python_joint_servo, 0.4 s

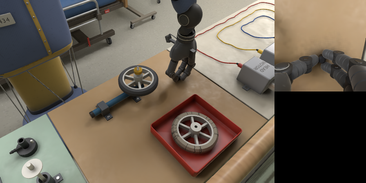R joints 118 -20 -116 77 -60 33 103, 664 389 782, -1 0 -100, 4 100 0, 6, tips 0 -15 176, 15 14 178, -15 12 178. Torso joints 456. Camera 1031 -122 1384, -52 41 -75, 64 76 -2
arm.servo_j([2.053, -0.354, -2.018, 1.350, -1.053, 0.574, 1.792])
arm.gripper.move(0.006)
arm.move_thumb(0.000, -0.015, 0.176)
arm.move_index(0.015, 0.014, 0.178)
arm.move_middle(-0.015, 0.012, 0.178)
torso.move(0.456)

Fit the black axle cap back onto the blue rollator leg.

arm.servo_j([2.081, -0.350, -2.010, 1.351, -1.054, 0.599, 1.792])
arm.gripper.move(0.000)
arm.move_thumb(0.000, -0.010, 0.174)
arm.move_index(0.015, 0.009, 0.177)
arm.move_middle(-0.015, 0.009, 0.176)
torso.move(0.458)
